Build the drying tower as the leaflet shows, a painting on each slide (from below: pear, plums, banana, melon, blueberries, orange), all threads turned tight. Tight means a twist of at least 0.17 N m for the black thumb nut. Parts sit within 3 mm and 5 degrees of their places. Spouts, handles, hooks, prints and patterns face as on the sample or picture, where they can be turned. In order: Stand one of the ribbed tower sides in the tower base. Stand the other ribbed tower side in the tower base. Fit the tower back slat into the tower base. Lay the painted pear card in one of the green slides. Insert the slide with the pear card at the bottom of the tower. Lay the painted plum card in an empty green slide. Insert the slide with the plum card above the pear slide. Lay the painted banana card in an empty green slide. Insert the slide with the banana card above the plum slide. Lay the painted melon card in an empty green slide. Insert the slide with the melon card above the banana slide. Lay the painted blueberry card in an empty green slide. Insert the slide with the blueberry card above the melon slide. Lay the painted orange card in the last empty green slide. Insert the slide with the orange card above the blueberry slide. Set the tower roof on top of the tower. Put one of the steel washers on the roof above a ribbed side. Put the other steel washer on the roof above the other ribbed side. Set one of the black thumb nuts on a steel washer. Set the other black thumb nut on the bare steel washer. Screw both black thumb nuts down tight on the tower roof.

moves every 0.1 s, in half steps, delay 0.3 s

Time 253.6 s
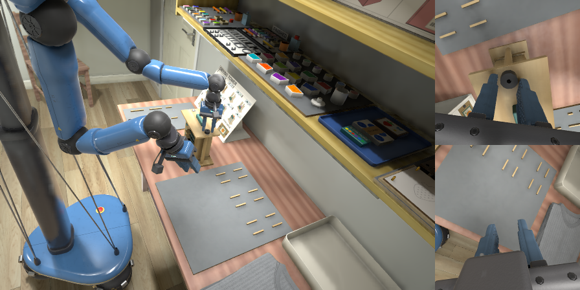C540 R508667407549585519584460463031e412657415 L519684491500600500400500501030e441626504

L411488535500464500500
L412500542500462502500
L417512547500462502500
L422528552500462502500
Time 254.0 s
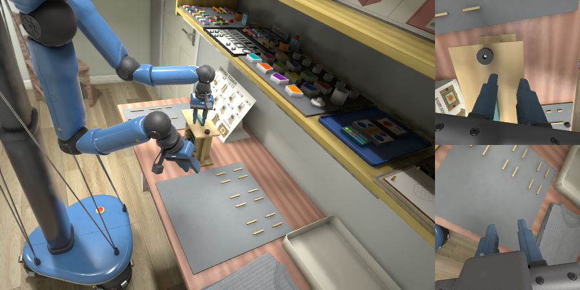C540 R508667407549585519584460463031e412657415 L505681497501600500402501480030e427639508

L426540555500460502500
L428544555502460502500
L430544557502462500500
L430542557500462500500
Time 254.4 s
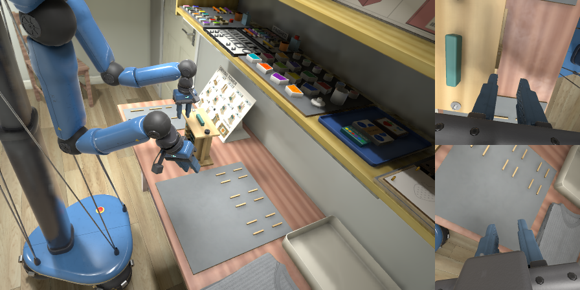C540 R508667407549585519584460463031e412657415 L485688510500600499414500449030e410649513

L430542555500462500500
L433544552500464500500
L435544548502464502500
L438540545502462502500
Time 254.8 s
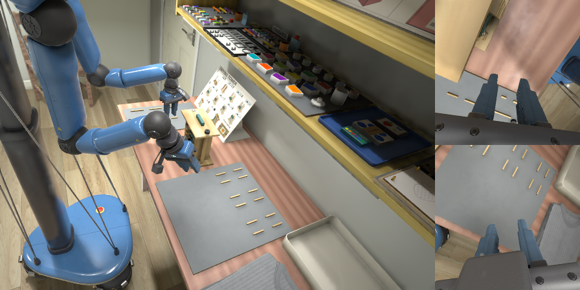C540 R507667407549585519584460463031e412657415 L472696521501600500430500428030e393654517

L441540541500462500500
L444540538500462500500
L444540534502462500500
L444538534502462500500
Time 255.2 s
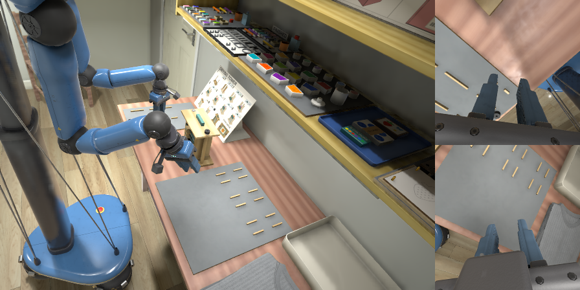C540 R508667407549585519584460463031e412657415 L458706531500600499454500411030e379656517

L447538532500462500500
L447538532500462500500
L447538532502464500500
L447538532502464500500
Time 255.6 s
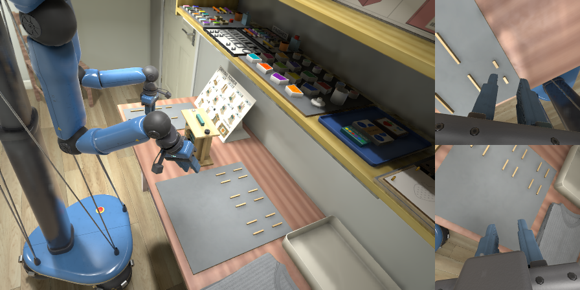C540 R507667407549585519583460463031e412657415 L444716539500600499486499401030e369656514

L447538530500462500500
L447538530500462500500
L447538532502462500500
L445538532502462500500
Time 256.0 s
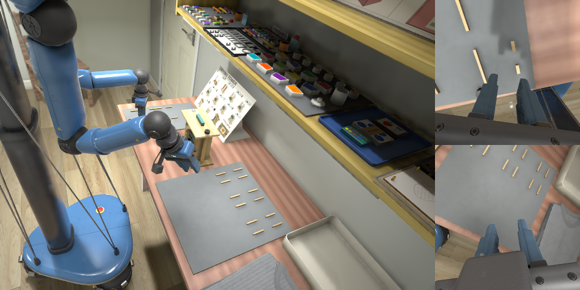C540 R507667407549585519584460463031e412657415 L432724546500600499515499401030e362656510

L449536531500464500500
L461528523500474502500
L476516516502484500500
L490508508502492500500
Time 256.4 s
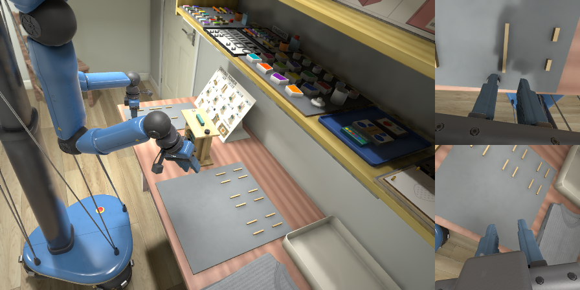C540 R507667407549585519583460463031e412657415 L420733553500600499541499409030e360655505

hold
hold
hold
L502500500500514500500
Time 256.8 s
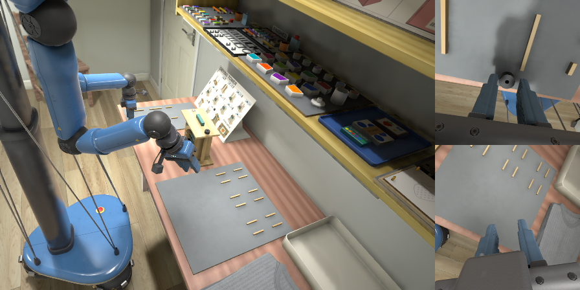C540 R507667407549585519583460463031e412657415 L418734555500600500546500411030e360655504

L504504501500526500500
L506508501500526500500
L506514501500520500500
L502520500500512500500
L500522500
